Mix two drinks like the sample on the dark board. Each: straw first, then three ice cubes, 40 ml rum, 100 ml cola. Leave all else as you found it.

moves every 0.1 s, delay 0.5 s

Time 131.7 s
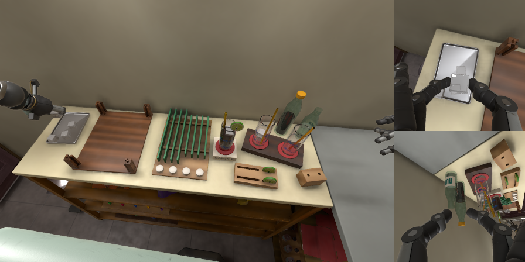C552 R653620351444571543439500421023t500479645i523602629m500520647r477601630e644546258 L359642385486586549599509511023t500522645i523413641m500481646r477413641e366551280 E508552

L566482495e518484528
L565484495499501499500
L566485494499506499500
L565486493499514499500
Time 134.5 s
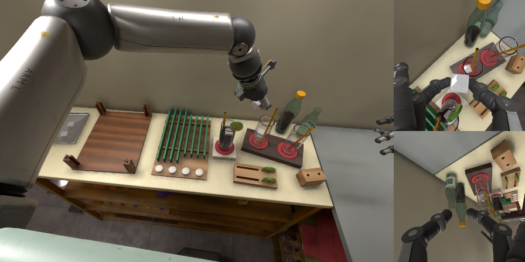C552 R652620351444571543439500421023t500479645i523602629m500520647r477601630e643545258 L559619372540587530557502418023t500522645i523413641m500481646r477413641e461536328 E508552

hold
hold
hold
L497504500
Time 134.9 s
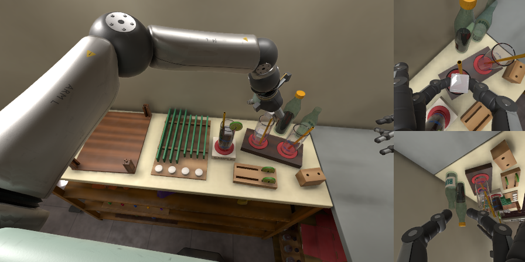C552 R652620351444571543439500421023t500479645i523602629m500520647r477601630e643545257 L567628371540587530557502418023t500522645i523413641m500481646r477413641e470543326 E508552

L495509501
L495512501
L497510500
L499506499
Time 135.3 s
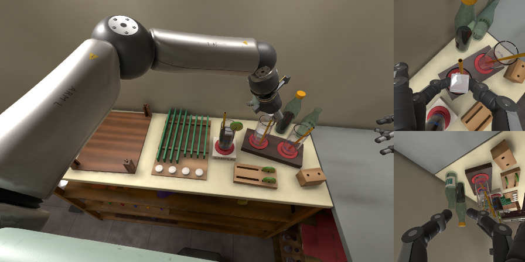C552 R652620351444571543439500421023t500479645i523602629m500520647r477601630e643545258 L567628371540587530557502418023t500522645i523413641m500481646r477413641e470543326 E508552

hold
hold
hold
hold
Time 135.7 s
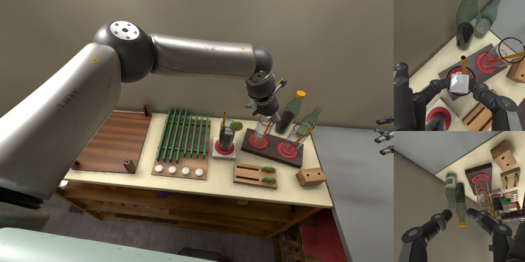C552 R652620351444571543439500421023t500479645i523602629m500520647r477601630e643545257 L566633372540587530557502418023t500522645i523413641m500481646r477413641e470546327 E508552

hold
L497499499
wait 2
L498498499
hold
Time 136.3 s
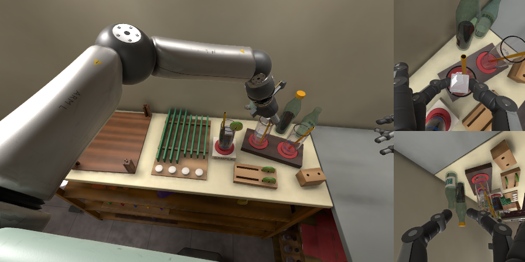C552 R652620351444571543439500421023t500479645i523602629m500520647r477601630e643545258 L566634372540587530557502418023t500522645i523413641m500481646r477413641e470546327 E508552

hold
Lt500495499m500508498
Lt500499500m500501500
Lt500501500m500499500
hold
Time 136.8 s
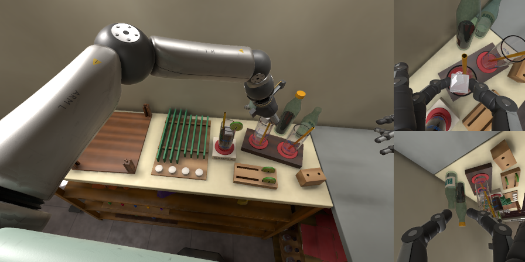C552 R652620351444571543439500421023t500479645i523602629m500520647r477601630e643545258 L566634372540587530557502418023t500522645i523413641m500481646r477413641e470546327 E508552

Lt500501500m500500499
Lt500501500m500499500
Lt500505500i500499499m500495500r500499499
Lt500509500i500492494m500491500r500492494
Lt500507500m500493500r500488491
Lt500504500i500490492m500496500r500487490
Li500490492r500491493
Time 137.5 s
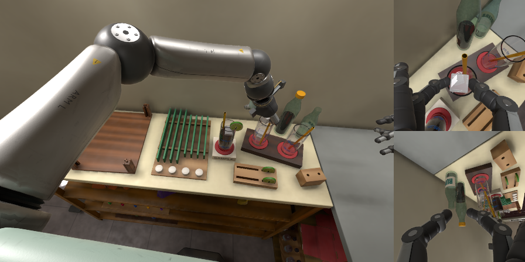C552 R652620351444571543439500421023t500479645i523602629m500520647r477601630e643545258 L566634372540587530557502418027t500523645i523413641m500479646r477413641e470546327 E508552

Lr500494495
hold
Li500497498
hold
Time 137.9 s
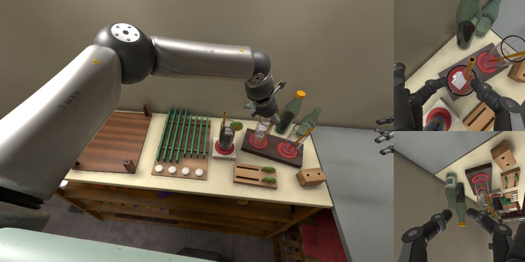C552 R652620351444571543439500421023t500479645i523602629m500520647r477601630e643545258 L566634372540587530557502418041t500530645i523407637m500471647r477406636e470546327 E508552

hold
L499488499t500501500m500499500
L498477499500499499500
L495480500498494498500
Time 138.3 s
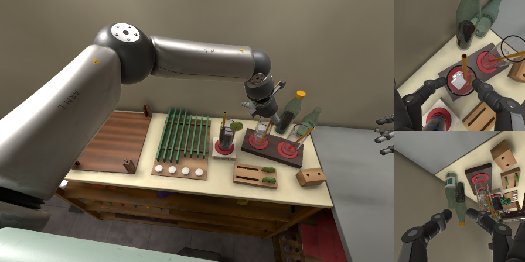C552 R652620351444571543439500421023t500479645i523602629m500520647r477601630e643545258 L566634372540587530557502418042t500531645i523397629m500471647r477398630e470546327 E508552

L490488501495487497500
L479493504492480495500
L465493509490473493500
L448494513488469491500
L438494515488468490500
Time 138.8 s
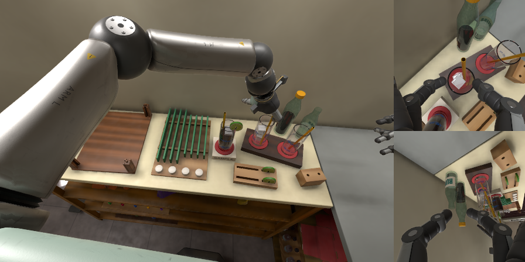C552 R652620351444571543439500421023t500479645i523602629m500520647r477601630e643545258 L565627372540586530560500420043t500531645i523397629m500471647r477398630e468543327 E508552

L434495516489470491500
L434497515490472491500
L435498514491473492500
L433499513491473492500
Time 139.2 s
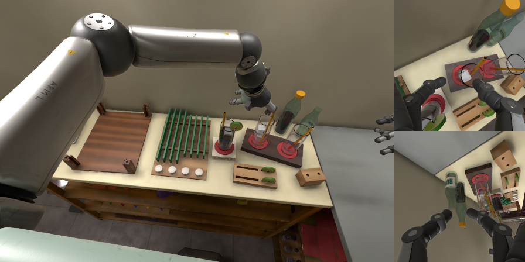C552 R652620351444571543439500421023t500479645i523602629m500520647r477601630e642545258 L551625376537587532584483449043t500531645i523397629m500470647r477398630e455544330 E508552

L433499512491474492500
L432500511492475492500
L433500509493476492500
L433501508493476492500
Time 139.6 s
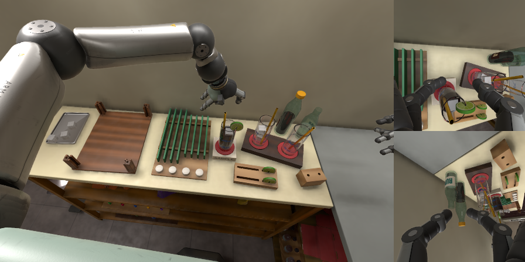C552 R653620351444571543439500421023t500479645i523602629m500520647r477601630e643545258 L523624382534587535594466493043t500531645i523397629m500470647r477398630e431547330 E508552

L434501507493476492500e460504480
L433502506493476491500e462502477
L432503504493476491500
L432504503493476491500
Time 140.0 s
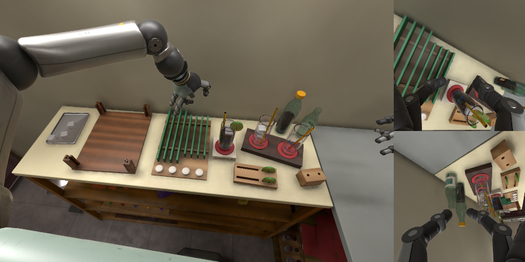C552 R653620351444571543439500421023t500479645i523602629m500520647r477601630e643546258 L494624387531587537584456532043t500531645i523397629m500470647r477398630e408551323 E508552

L431504502494476492500
L432504500494476492500
L432505499494476491500
L432506498494476491500
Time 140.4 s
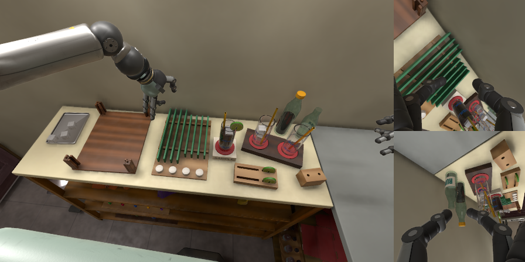C552 R653620351444571543439500421023t500479645i523602629m500520647r477601630e643546258 L466625390529587539560452564043t500531645i523397629m500470647r477398630e390553312 E508552

L433507496494476491500
L434507495495476490500
L432508493495476490500
L433508492495476490500
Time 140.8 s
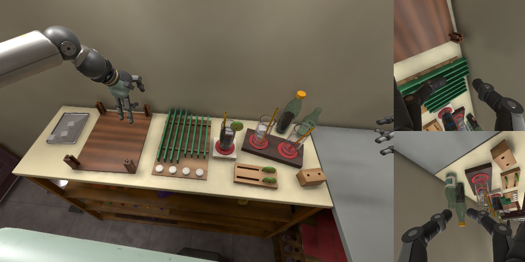C552 R653620351444571543439500421023t500479645i523602629m500520647r477601630e644546258 L437627390526587541526453584043t500531645i523397629m500470647r477398630e377555299 E508552

L435510491495476490500
L435512490495475490500e492498485
L435513489495474490500
L436514488495474489500
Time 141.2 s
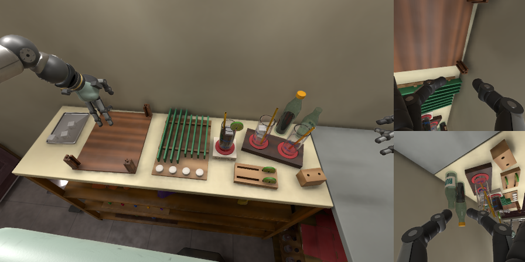C552 R653620351444571543439500421023t500479645i523602629m500520647r477601630e644546258 L407631388524587543487459590043t500531645i523397629m500470647r477398630e369556286 E508552

L437517486495474489500
L438519487496473488500
L438525486495471487500
L442530486495470487500
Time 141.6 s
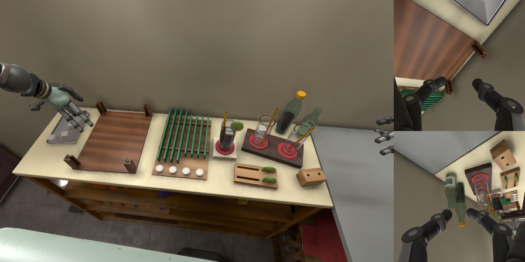C552 R653620351444571543439500421023t500479645i523602629m500520647r477601630e644546258 L379636384521587544449471581043t500531645i523397629m500470647r477398630e365556278 E508552

L453535488496470487500
L465538490497471487500
L480535494498479491500
L493527496498489496500
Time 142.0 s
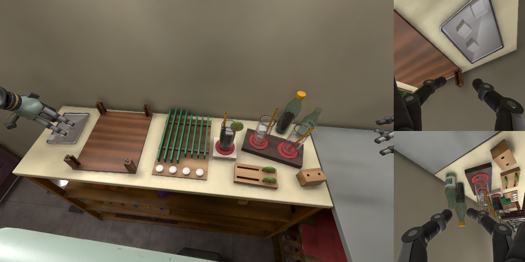C552 R653620351444571543439500421023t500479645i523602629m500520647r477601630e644546259 L352645378518587546416489554043t500531645i523397629m500470647r477398630e365559277 E508552

L499515498499495498500
hold
hold
hold
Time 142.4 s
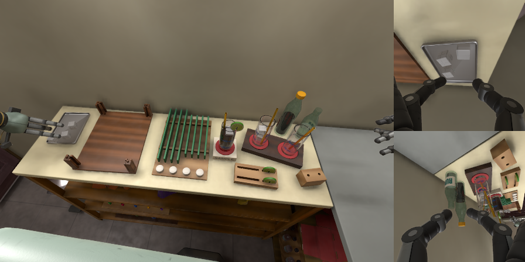C552 R653620351444571543439500421023t500479645i523602629m500520647r477601630e644546258 L336661374515586548402508517043t500531645i523397629m500470647r477398630e369567282 E508552

hold
hold
L502499499
hold
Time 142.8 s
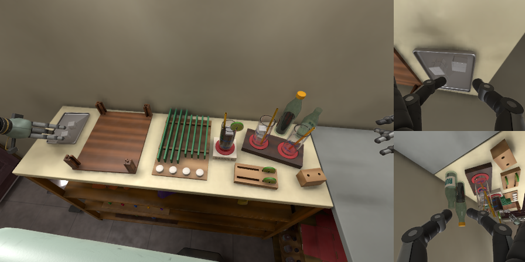C552 R653620351444571543439500421023t500479645i523602629m500520647r477601630e644546258 L335665374515586548401510513043t500531645i523397629m500470647r477398630e370570284 E508552

hold
L501499498
hold
hold
L502511501501502500500
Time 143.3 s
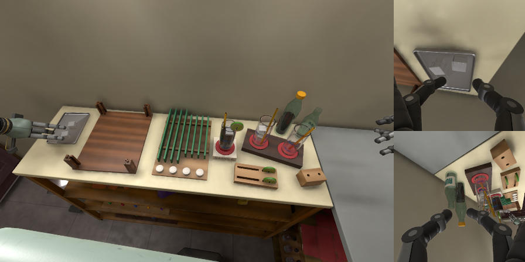C552 R653620351444571543439500421023t500479645i523602629m500520647r477601630e644546258 L336665374515586548401510513043t500531645i523397629m500470647r477398630e370570284 E508552

L504522502501504501500
L503524502
L500518500
L500510498
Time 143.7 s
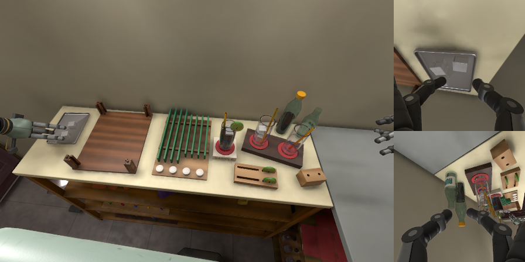C552 R653620351444571543439500421023t500479645i523602629m500520647r477601630e644546258 L336665374515586548401510513043t500531645i523397629m500470647r477398630e370570283 E508552

hold
hold
Lt500501500e501500502
hold
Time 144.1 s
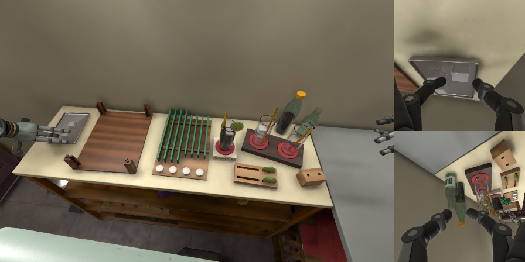C552 R653620351444571543439500421023t500479645i523602629m500520647r477601630e644546258 L337673375516586548402509517043t500531645i523397629m500470647r477398630e375577289 E508552

hold
Lt500498500m500502500
Lt500495500m500505500
Lt500491500m500509500
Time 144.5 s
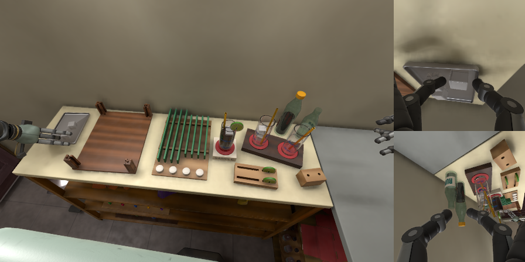C552 R653620351444571543439500421023t500479645i523602629m500520647r477601630e644546258 L337674375516586548402508517043t500531645i523397629m500470647r477398630e375577289 E508552

Lt500488500m500511500
Lt500499500m500501500
Lt500498498i500501501m500503498r500502501
Lt500495497i500504504m500507496r500506505
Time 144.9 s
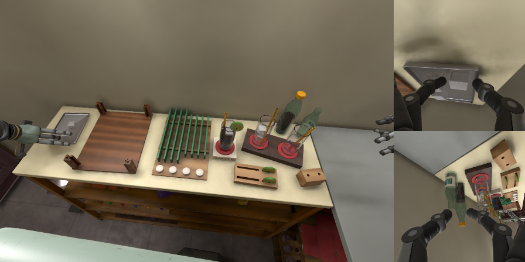C552 R653621351444571543439500421023t500479645i523602629m500520647r477601630e644546258 L337675375515586548402508517041t500530645i523397629m500472647r477398630e375577289 E508552

Lt500492497i500506505m500512495r500506505
Li500507506r500506505
Li500506505m500506499r500506505
Lt500497500i500506505m500502501r500507505
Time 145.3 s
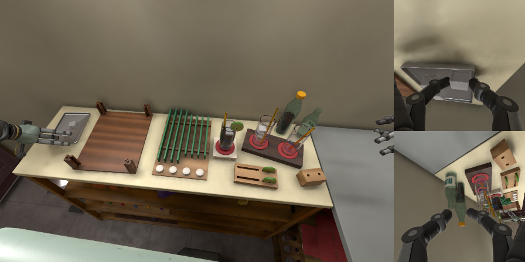C552 R653620351444571543439500421023t500479645i523602629m500520647r477601630e644546258 L337675375515586548402508517029t500525645i523397629m500478646r477398630e375577289 E508552

Lr500507504
Lr500505503
Lt500496499m500506498r500504502
Lr500505503
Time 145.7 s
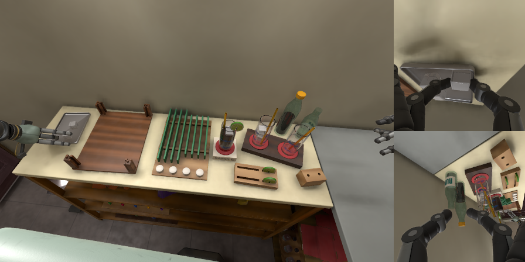C552 R653620351444571543439500421023t500479645i523602629m500520647r477601630e644546258 L337675375516586548402509517024t500524644i523404635m500482644r477405635e375577289 E508552

Lr500504502
hold
L501497499
L501488499
L500476499
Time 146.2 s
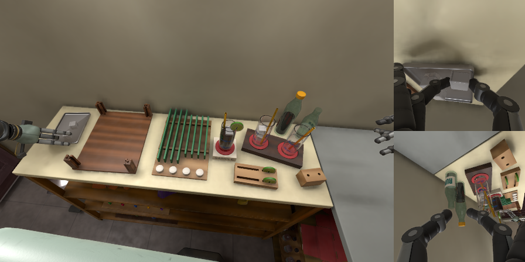C552 R653620351444571543439500421023t500479645i523602629m500520647r477601630e644546258 L337675375516586548402509517025t500524644i523408638m500481646r477414641e375577289 E508552

L501463500
L505455503
L511449510
L518447518t500495499m500506498
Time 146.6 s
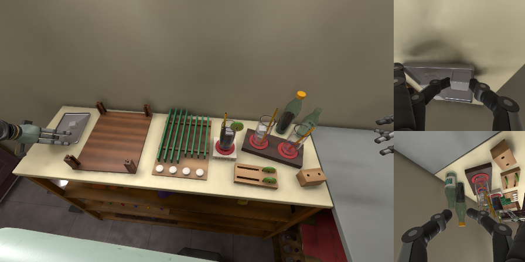C552 R653620351444571543439500421023t500479645i523602629m500520647r477601630e644546258 L337673375516586548402509517025t500524644i523408638m500481646r477416642e374576288 E508552

L527451525t500496499r500501501
L535455530t500495499m500507498
L543462531t500496499m500506498
L549468529
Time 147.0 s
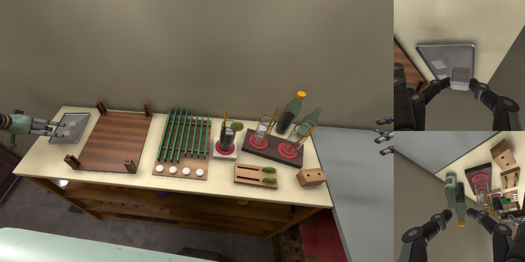C552 R653620351444571543439500421023t500479645i523602629m500520647r477601630e644546259 L339655377515586549402508516025t500524644i523408638m500481646r477416642e368565283 E508552

L554475521
L559479514r500499499
L562484505e501496501
L564489497e500497500
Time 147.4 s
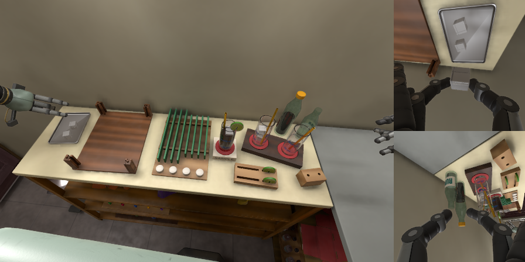C552 R653621351444571543439500421023t500479645i523602629m500520647r477601630e644546258 L353636390516586548402509516025t500523644i523408638m500481646r477417643e369559286 E508552

L562494490e499498498
L563497485500501499500
L562500483
L562502483
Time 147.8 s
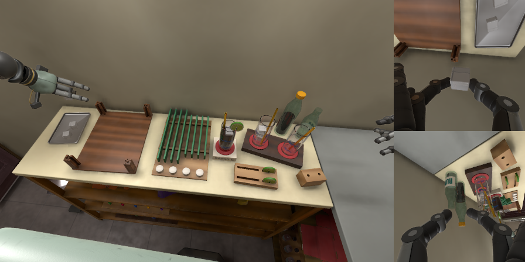C552 R653621351444571543439500421023t500479645i523602629m500520647r477601630e644546258 L378627397515586548402508516025t500523644i523408638m500481646r477417642e370557288 E508552

L560505485
L555506488
L544506494
L532505498
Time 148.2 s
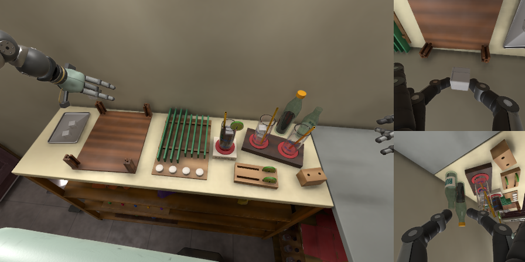C552 R653620351444571543439500421023t500479645i523602629m500520647r477601630e644545258 L405625392516586548402509516025t500523644i523408638m500481646r477416642e370556287 E508552

L516503499
hold
hold
hold
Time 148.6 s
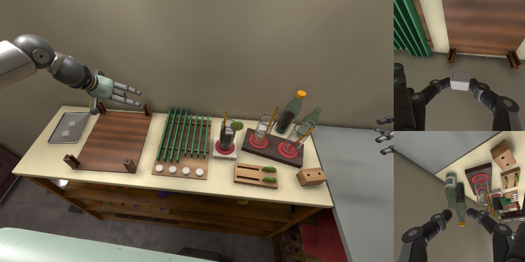C552 R653620351444571543439500421023t500479645i523602629m500520647r477601630e643545258 L428628388516586548402509517025t500523644i523408638m500481646r477416642e373558293 E508552

hold
hold
hold
L498500499
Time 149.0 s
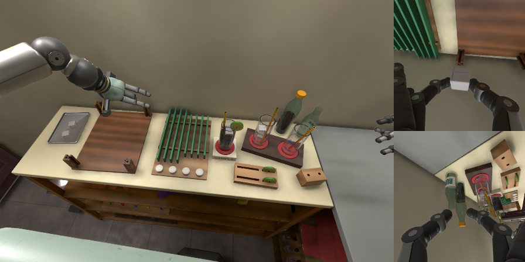C552 R653620351444571543439500421023t500479645i523602629m500520647r477601630e643545258 L433629388516586548402509517025t500523644i523408638m500481646r477416642e375559295 E508552

hold
L498499499
hold
hold
B502496502
